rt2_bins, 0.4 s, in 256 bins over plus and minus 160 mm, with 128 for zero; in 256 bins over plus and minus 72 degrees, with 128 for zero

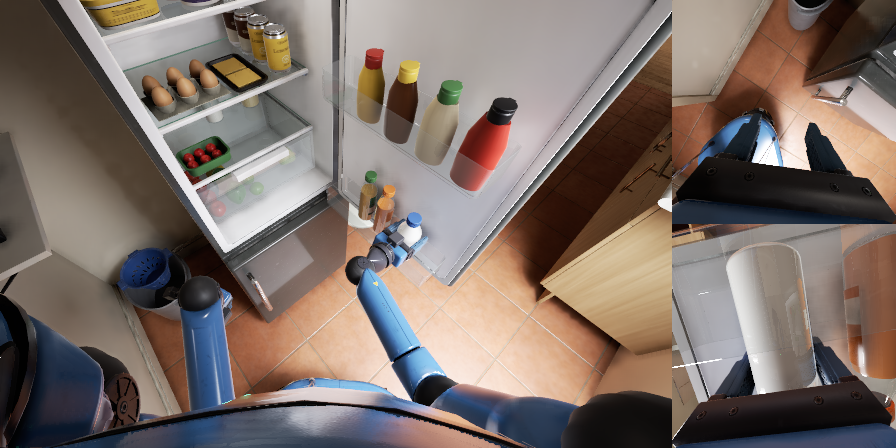R 574 -184 100, 70 -68 -21, 70 72 0, 72. L 307 335 40, 8 20 -98, 93 -36 0, 62. Camera 102 5 801, 57 4 -82, 7 -100 0

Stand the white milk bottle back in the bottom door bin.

0 128 128 128 128 128 128 5 127 128 128 128 128 128 88
